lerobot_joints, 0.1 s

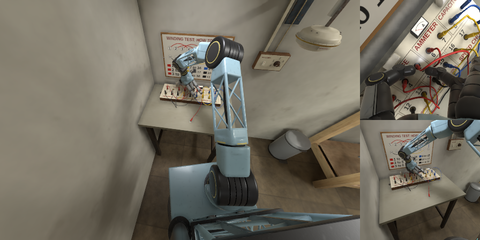R joints 8 54 25 75 -47 67 -168, 868 -8 65, 0 -38 -92, -93 -34 14, 20, tips 0 -22 159, 30 122 159, 0 21 160, -30 121 160. Torso joints 445. Base. Camera 13 195 787, 58 -7 -81, -12 -99 0
{"j1.pos": 7.6, "j2.pos": 54.4, "j3.pos": 25.3, "j4.pos": 74.7, "j5.pos": -47.3, "j6.pos": 67.1, "j7.pos": -168.3, "grip.pos": 13, "thumb_x.pos": 0.0, "thumb_y.pos": -22.4, "thumb_z.pos": 158.6, "index_x.pos": 30.3, "index_y.pos": 122.1, "index_z.pos": 159.1, "middle_x.pos": 0.0, "middle_y.pos": 20.8, "middle_z.pos": 159.9, "ring_x.pos": -30.3, "ring_y.pos": 121.3, "ring_z.pos": 160.1, "t1.pos": 445.0, "forward.pos": 0.0, "left.pos": 0.0, "turn_left.pos": 0.0}

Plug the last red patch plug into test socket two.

{"j1.pos": 8.7, "j2.pos": 51.0, "j3.pos": 25.6, "j4.pos": 79.2, "j5.pos": -48.2, "j6.pos": 61.1, "j7.pos": -165.0, "grip.pos": 14, "thumb_x.pos": 0.0, "thumb_y.pos": -23.5, "thumb_z.pos": 158.1, "index_x.pos": 30.3, "index_y.pos": 124.7, "index_z.pos": 157.2, "middle_x.pos": 0.0, "middle_y.pos": 21.5, "middle_z.pos": 159.8, "ring_x.pos": -30.3, "ring_y.pos": 124.2, "ring_z.pos": 157.0, "t1.pos": 445.2, "forward.pos": 0.0, "left.pos": 0.0, "turn_left.pos": 0.0}
